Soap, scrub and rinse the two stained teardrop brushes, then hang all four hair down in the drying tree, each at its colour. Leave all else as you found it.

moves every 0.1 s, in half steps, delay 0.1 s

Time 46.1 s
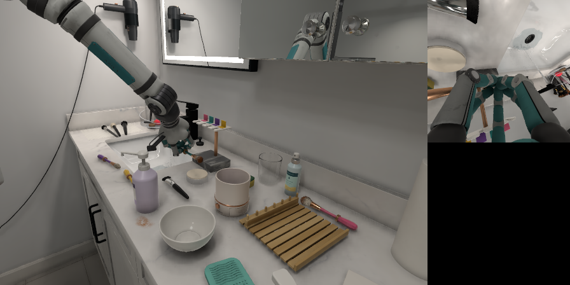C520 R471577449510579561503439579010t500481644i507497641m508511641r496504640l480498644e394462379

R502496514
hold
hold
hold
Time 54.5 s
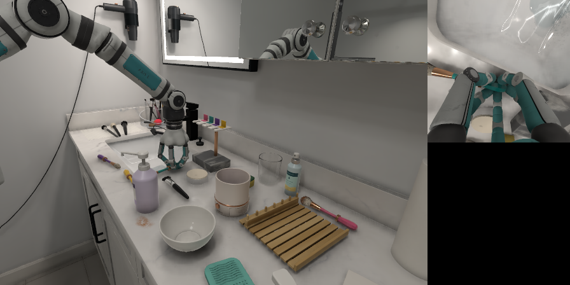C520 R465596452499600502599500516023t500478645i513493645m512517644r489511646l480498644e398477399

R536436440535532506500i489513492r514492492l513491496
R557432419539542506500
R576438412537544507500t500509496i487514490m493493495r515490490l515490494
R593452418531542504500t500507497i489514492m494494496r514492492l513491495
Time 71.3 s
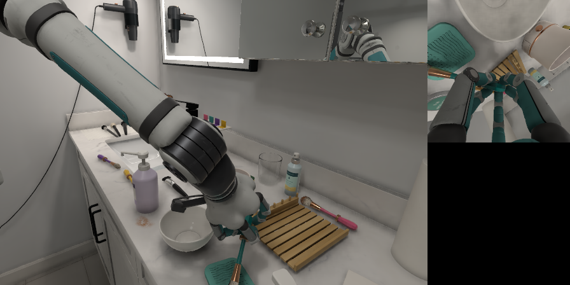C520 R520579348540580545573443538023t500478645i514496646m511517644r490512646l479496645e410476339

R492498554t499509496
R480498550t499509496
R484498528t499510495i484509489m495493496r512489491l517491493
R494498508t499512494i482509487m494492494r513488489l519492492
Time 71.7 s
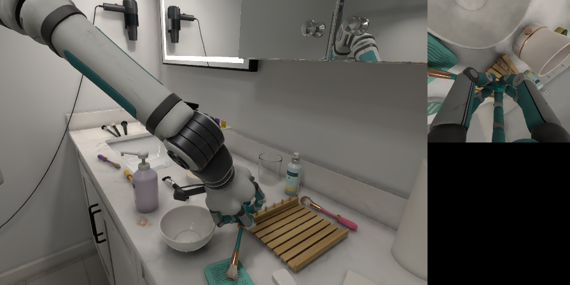C520 R518579357540580544573443538023t500478645i514495646m511516644r491512646l479496645e409473343

Rt499513493i480510485m492490493r514486488l521492490
Rt499513493
R495498502t499513493i480510486
R482498509t499513493i481510486m493491494l521491490
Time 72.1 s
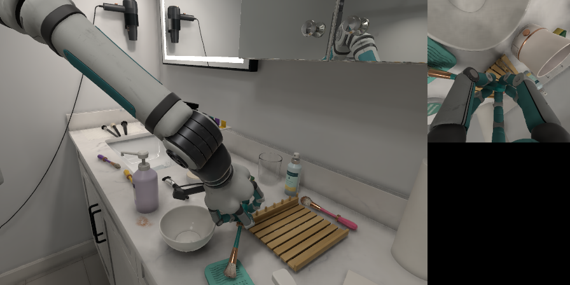C520 R517579357540580545573443538022t500478645i514495646m511516644r491512646l480496645e408473344

R470498512t499513493i481510487
R470500492t499513493l521490490
R483498467t499513493
R502500450t499513493i480510486
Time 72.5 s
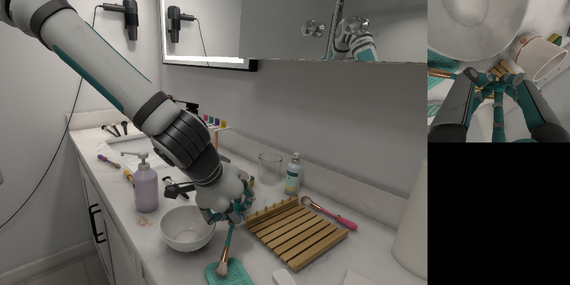C520 R513579355540580545572442538022t500478645i514495646m511516644r491512646l480496645e406470343

R519500447t499511495i483509489m495493496r512489491l518491493
R531500459t499508496i486508491m497496498r511492493l514492495
R532498480t499508496
R524498510t499509496l515492494
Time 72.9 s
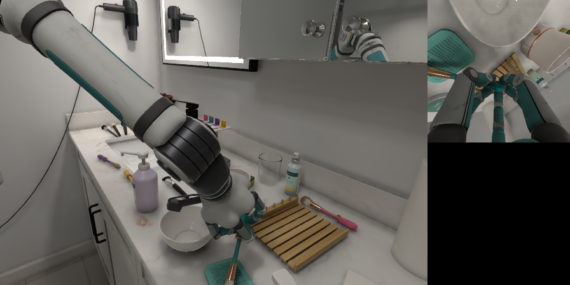C520 R518579347540580545573443538023t500478645i514496646m511517644r490512646l479496645e409475339

R512498535t499509496
R495496551t499509496m496495497r511491492
R478498554t499509496
R466498543t499509495i485509489m496494496l516492493
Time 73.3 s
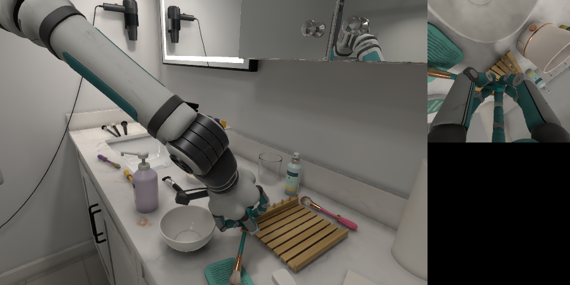C520 R518579356540580545573443538023t500478645i514495646m511516644r491512646l479496645e409473343

R464498520t499510495
R470498492t499511494i483509488m494493495r512488490l518492492
R484500468t499512494i481510487m493492494r513487489l520492491
R504500451t499513493i480510486m493491494r514486488l521492490
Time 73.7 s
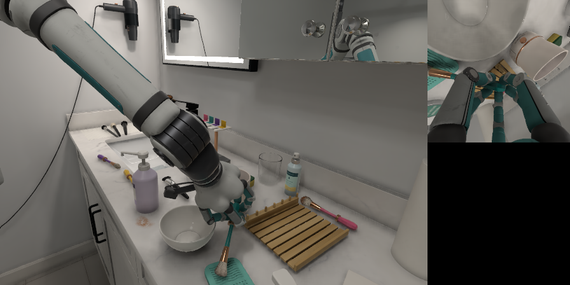C520 R513579356540580545573442538022t500478645i514495646m511516644r490512646l479496645e406470343

R520500445t499511495i483509489m495493496r512489491l518491492
R529500458t499508496i486508491m497496498r511491493l514492494
R532498480t499508496
R524498510t499508496
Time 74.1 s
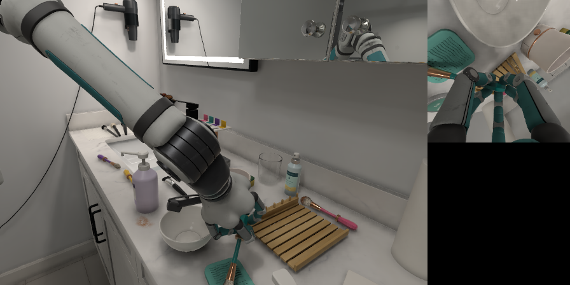C520 R518579347540580545573443538023t500478645i514496646m511517644r490512646l479496645e409475339

R512498535t499509496m497495497r511491492
R494496553t499509496
R478496554t499508496
R467498542t499509496
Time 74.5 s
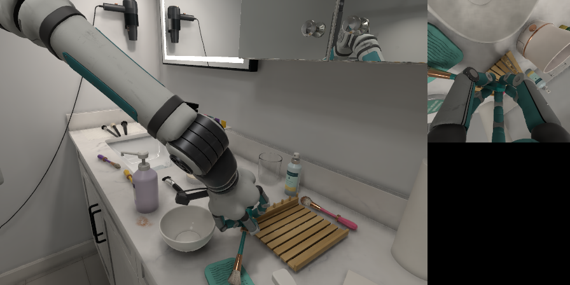C520 R518579356540580545573443538023t500477645i514495646m511516644r490512646l479496645e409473343

R464498520t499509496
R470498492t499510495i484509489m495494496r511489491l517492493
R484498468t499512494i482510487m494492495r512488490l519492491
R502500450t499513493i480510486m493491494r514486488l521492490
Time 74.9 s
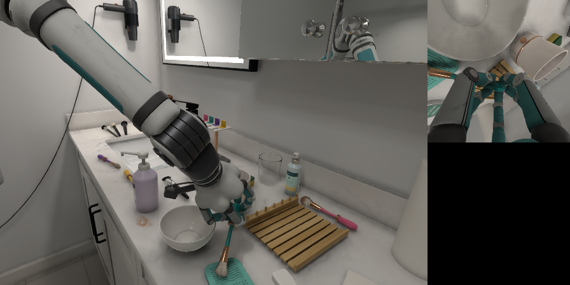C520 R513579355540580545573442538023t500478645i514495646m511516644r490512646l479496645e406470343

R519500447t499509496i486508491m497496498r510491493l514492494
R529500458t499508496
R532498480t499508496
R526498510t499509496m497495497
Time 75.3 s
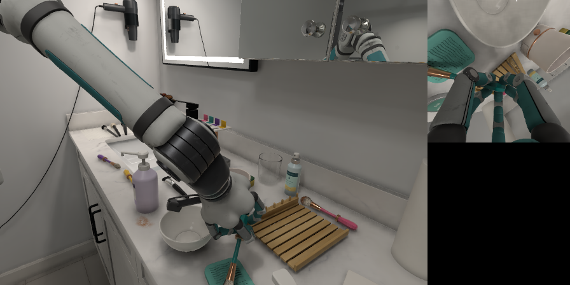C520 R518579347540580545573443538023t500477645i514495646m511516644r490512646l479496645e409475339

R512498535t499509496
R494496550t499509496
R478498554t499509496
R466498543t499509496
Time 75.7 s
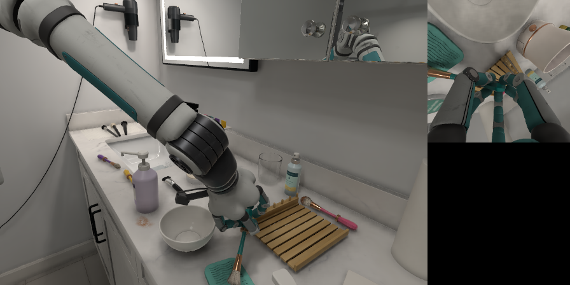C520 R518579356540580545573443538023t500477645i514495646m511516644r490512646l479496645e409473343

R464498520t499509496
R470498492t499510495i484509489m495494496r512489491l517492493
R484500468t499512494i482510487m494492495r513488489l519492491
R504500451t499513493i480510486m493491494r514486488l521492490
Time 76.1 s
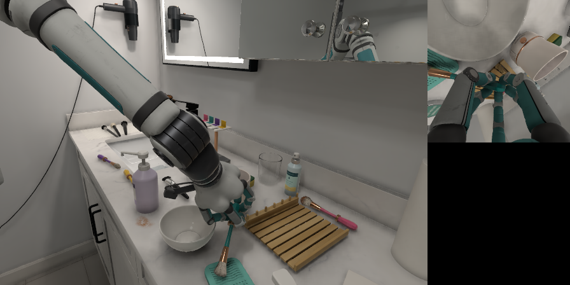C520 R513579355540580545573442538022t500478645i514495646m511516644r490512646l479496645e406470343

R520498445t499508496i486508490m497496497r510491492l515492494
R529500458t499508496i486508491r510491493
R532498480t499508496
R526498510t499509496
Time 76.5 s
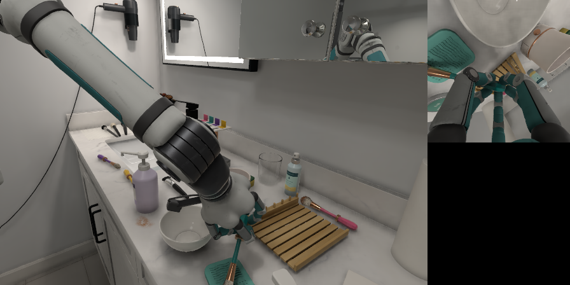C520 R518579347540580545573443538023t500477645i514495646m511517644r490512646l479496645e409475339

R512498535t499509496
R493498552t499509496
R478498554t499508496
R467498542t499509496i485508490m496495497r511490492l516492494
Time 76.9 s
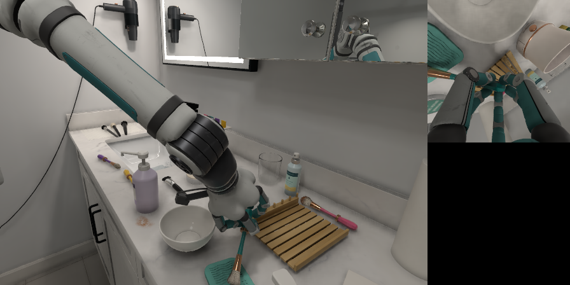C520 R518579356540580545573443538023t500478645i514495646m511516644r490512646l479496645e409473343

R464498520t499511495i483509488m495493496r512488490l518492492
R470498492t499512494i481510487m494491495r514487489l520492491
R484498468t499513493i480510486m493491494r514486488l521492490
R504500451t499513493
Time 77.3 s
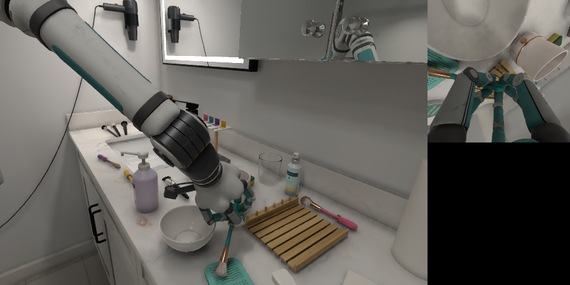C520 R513579355540580545573442538022t500478645i514495646m511516644r490512646l479496645e406470343

R519500447t499508496i486508491m497496498r510491493l515492494
R529500458t499508496m498496498
R532498480t499508496
R524498510t499508496
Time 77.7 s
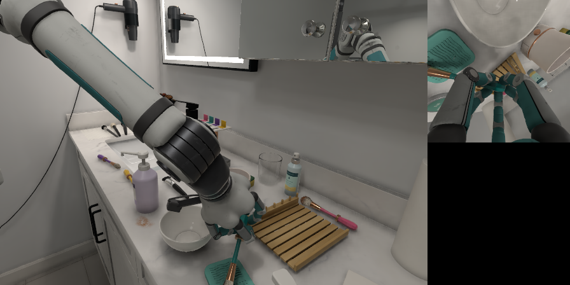C520 R518579347540580545573443538023t500477645i514495646m511516644r490512646l479496645e409475339

R512498535t499508497
R495496551t499508496
R481496553t499509496
R483498534t499509496i485508490m496495497r511490492l516492493
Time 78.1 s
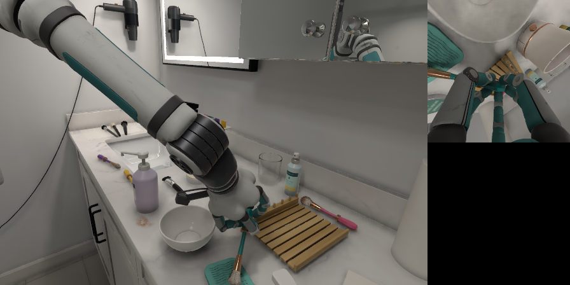C520 R518579356540580545573443538023t500477645i514495646m511516644r490512646l479496645e409473343

Rt499509496i486508491m497496498r511491493l515492494
Rt499509496
Rt499509496
R497496501t499508496m497496497
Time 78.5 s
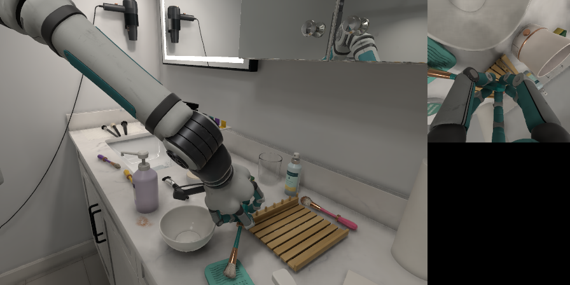C520 R518579357540580545573443538023t500478645i514495646m511516644r490512646l479496645e409473343

R496484503t499508496
R495470506t499509496r510491492
R484460528493492497500t499509496
R470454552483482494500t499509496
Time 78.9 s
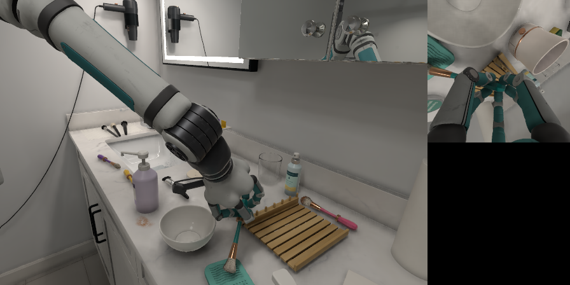C520 R517574359540580544571442540023t500477645i514495646m511516643r490512646l479495645e406470345

R455452580475474488500t499509496
R443456599471468486500t499509496m498497499
R436460609476468486500t499509496
R436464609482472487500t499509495
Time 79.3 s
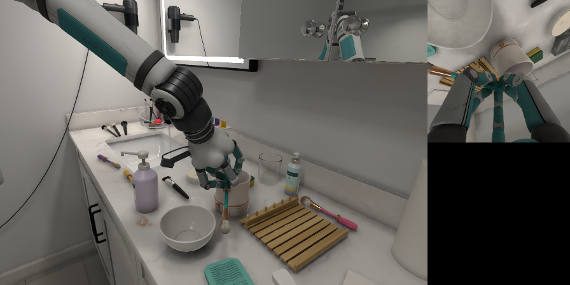C520 R505565379539584537554446564023t500477645i514495646m511516644r490512646l479495645e394458355

R434470608493480492500t499509495m498496498
R433476607503488499500t499509495
R431482606513498504500t499510496i485508490m497495498l517493493
R429486606522504510500t499509496i486508490m498496498l515493493
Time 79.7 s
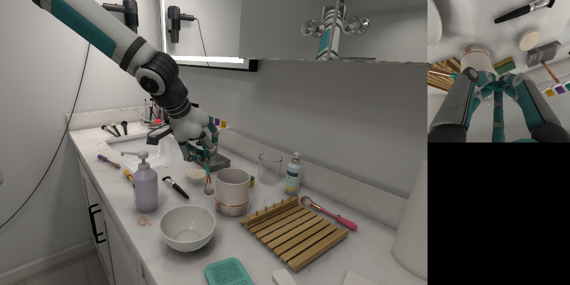C520 R491560403538583541547445569023t500477645i514495646m511516644r490512646l479496645e384452362

R427490605526508515500t499510495i484508489m497495497r511490492l518493492
R429494606531512519500t499512494i482509488m495493496r512488491l520493491
R431496606534516525500t499513493i480509486m494492495r514486489l522493489
R433500607537520529500t499513493
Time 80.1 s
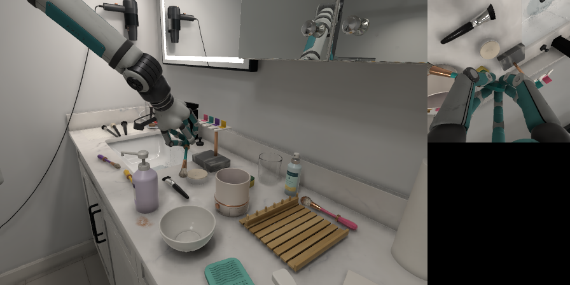C520 R476559426531578555561439551022t500477645i514495646m510516644r490512646l479495645e378449367

R438506610540520533500t499513493m495492495
R447512614541522535500t498513493
R460518619540524537500t498513493
R470522621540524537500t498513493l522492489
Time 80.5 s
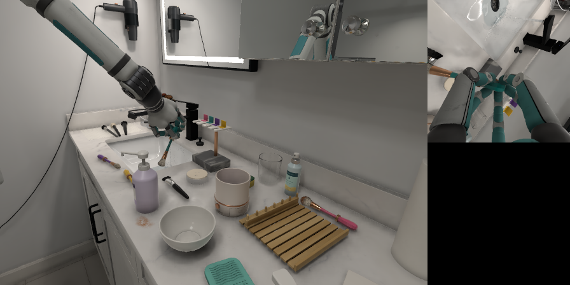C520 R464561451524567570581447523022t500477645i514495646m511515643r490512646l479495645e380452374

R481528622542524538500t498513493
R493534621543526536500t498513493m495493496r513487489
R503538622542526533500t498513493
R511540621539528530500t498513493
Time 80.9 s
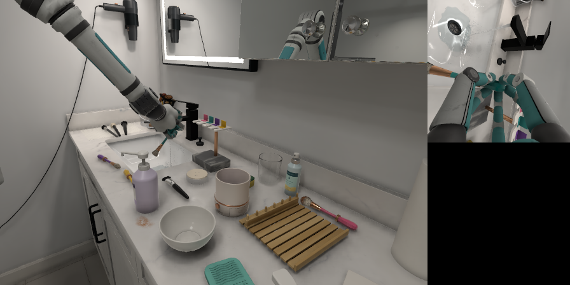C520 R462568478522551583595468494022t500477645i513495646m510515643r490511646l479495645e389462387

R519544618540530528500t498513493
R523546613539530525500t498514493
R526544603537528520500t498514493
R526540593533526514500t498514493
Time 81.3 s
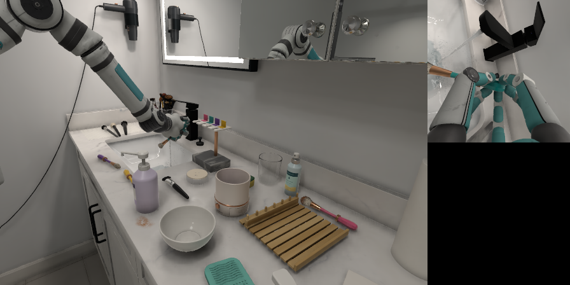C520 R466577503532533589595492469022t500477645i513495646m510515643r490512646l479495645e396479404

R521530568524520510500t498514493
R514516540517512506500t498514493
R508504515t498514492
R503502504504504500500t498512494i483509489m497495498r512490491l519492491
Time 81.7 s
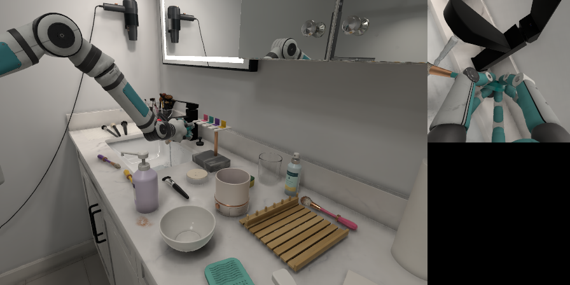C520 R470582514539523589591502459022t500477645i513495646m510515643r490512646l479495645e397490411

Rt499509495i486508491m499498499r510492493l516493493
Rt499509495
Rt499509495
Rt499509495
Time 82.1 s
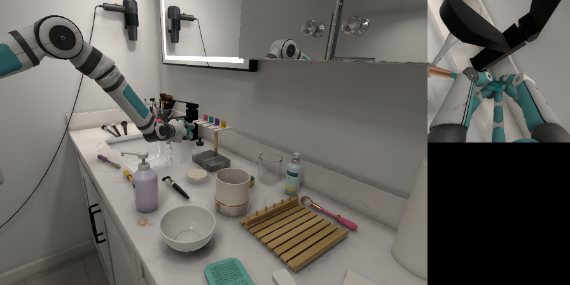C520 R470582514540522589591502458023t500477645i514495646m511516644r490512646l479495645e397490411

Rt499509496
R500496496t499509496
Rt499510496
Rt499510496
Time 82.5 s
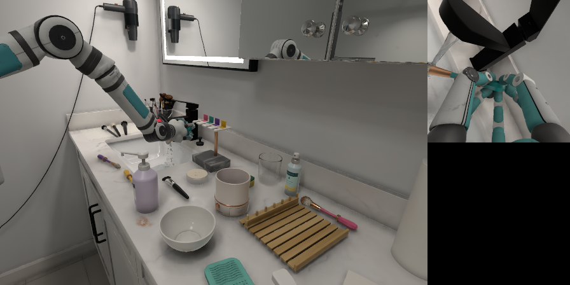C520 R470582514540522589591502458023t500477645i514495646m511516644r490512646l479495645e397490411

R499498497t499510495
Rt499510495
Rt499510495
Rt499509495l516493493
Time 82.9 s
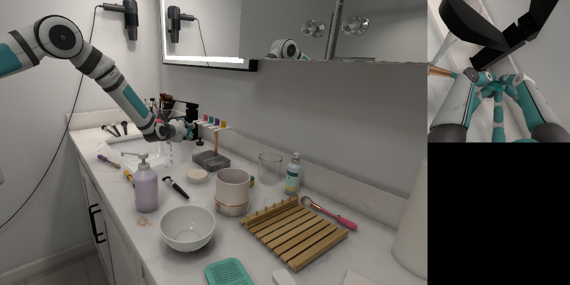C520 R470582513540522589591502458023t500477645i514495646m511516644r490512646l479495645e398490411

Rt499509495
Rt499510495
Rt499510495
Rt499510496
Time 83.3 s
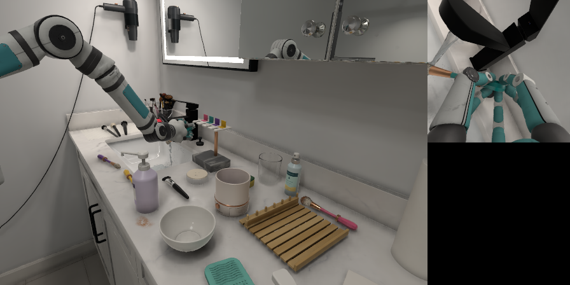C520 R470582513540522589591502458023t500477645i514495646m511516644r490512646l479495645e398490411

Rt499510496
Rt499510495
Rt499510495
Rt499510495
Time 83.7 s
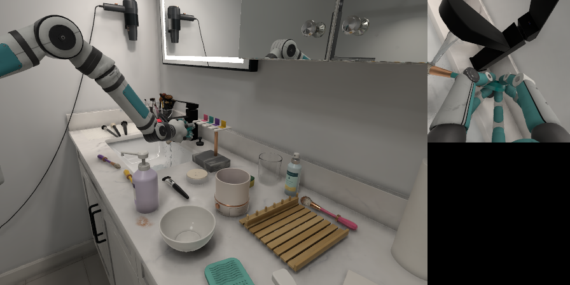C520 R470582513540522589591502458023t500477645i514495646m511516644r490512646l479495645e398490411

Rt499510495
Rt499510495
Rt499510495i486507491
Rt499510495
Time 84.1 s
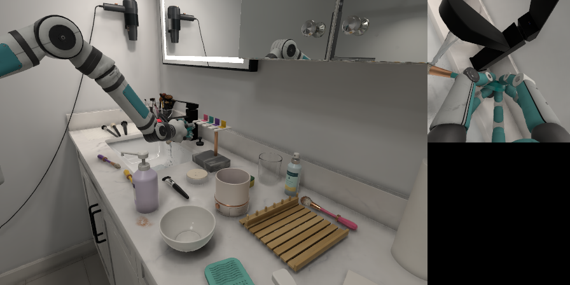C520 R470582513540522589591502458023t500477645i514495646m511516644r490512646l479495645e398490411

Rt499510495
Rt499510495
Rt499510495
Rt499510495
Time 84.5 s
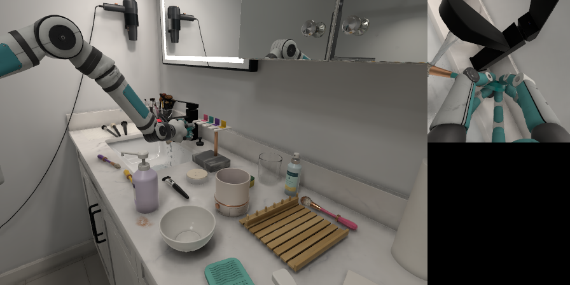C520 R470582513540522589591502458023t500477645i514495646m511516644r490512646l479495645e398490411

Rt499510495
Rt499510495
Rt499510495
Rt499510495
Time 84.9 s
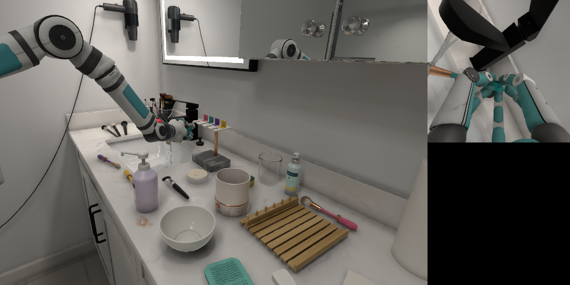C520 R470582513540522589591502458023t500477645i514495646m511516644r490512646l479495645e398490411

Rt499510495
Rt499510495r510492494
Rt499510495
Rt499510495
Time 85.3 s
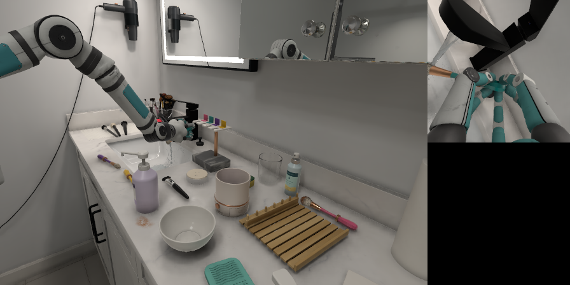C520 R470582513540522589591502458023t500478645i514495646m511516644r490512646l479495645e398490411

Rt499510495r510492493
Rt499510495
Rt499510495
Rt499510495
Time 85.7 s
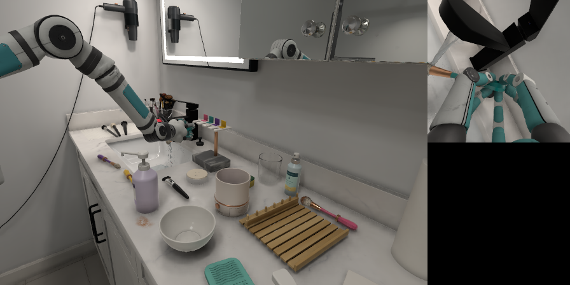C520 R470582513540522589591502458023t500477645i514495646m511516644r490512646l479495645e398490411

hold
hold
hold
hold
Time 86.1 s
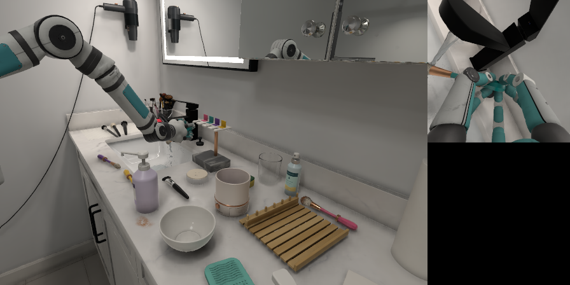C520 R470582513540522589591502458023t500477645i514495646m511516644r490512646l479495645e398490411

hold
hold
hold
hold
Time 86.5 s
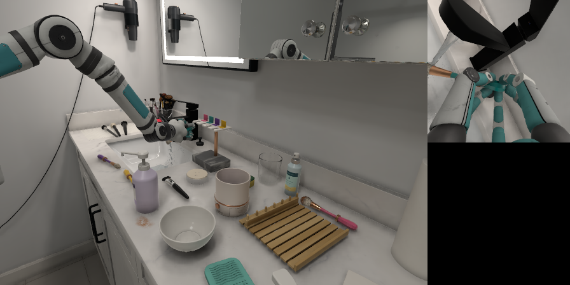C520 R470582513540522589591502458023t500477645i514495646m511516644r490512646l479495645e398490411

hold
hold
hold
hold
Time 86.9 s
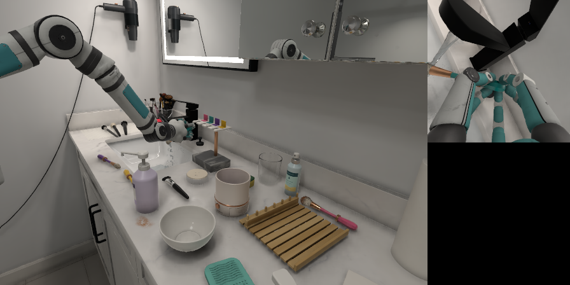C520 R470582513540522589591502458023t500477645i514495646m511516644r490512646l479495645e398490411

hold
hold
hold
hold
